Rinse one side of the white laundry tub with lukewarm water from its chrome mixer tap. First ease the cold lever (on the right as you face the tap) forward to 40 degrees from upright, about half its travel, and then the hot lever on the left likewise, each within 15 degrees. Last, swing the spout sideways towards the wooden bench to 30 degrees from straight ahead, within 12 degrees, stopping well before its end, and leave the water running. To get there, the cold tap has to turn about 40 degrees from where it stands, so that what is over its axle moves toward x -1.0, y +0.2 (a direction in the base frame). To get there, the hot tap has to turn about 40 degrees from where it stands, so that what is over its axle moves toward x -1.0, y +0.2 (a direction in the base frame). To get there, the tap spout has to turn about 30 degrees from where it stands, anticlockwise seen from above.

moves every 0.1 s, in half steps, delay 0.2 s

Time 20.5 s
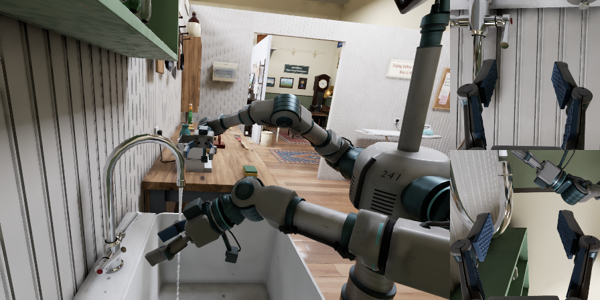C516 R486553430493524403600500493070e557514446 L476579352418557506493500400060e585542301

hold
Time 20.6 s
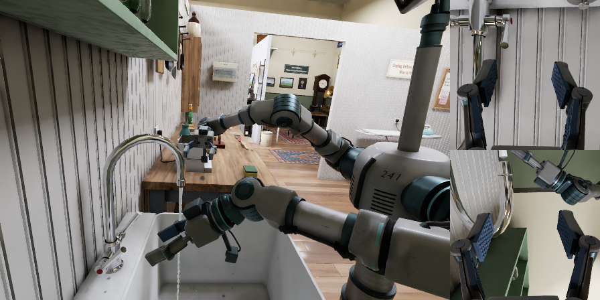C516 R486553430493524403600500493070e557514446 L476579352418557506493500400060e585542301

done
